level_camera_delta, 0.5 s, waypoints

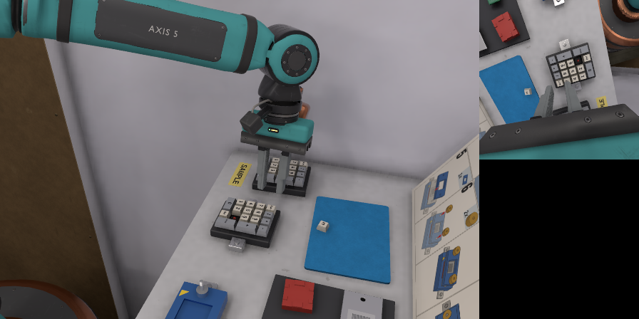R 49 481 622, -8 98 -19, -93 0 37, 23. Camera 566, -1 57 82, 100 1 0

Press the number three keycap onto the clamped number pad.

R597518484500515499500
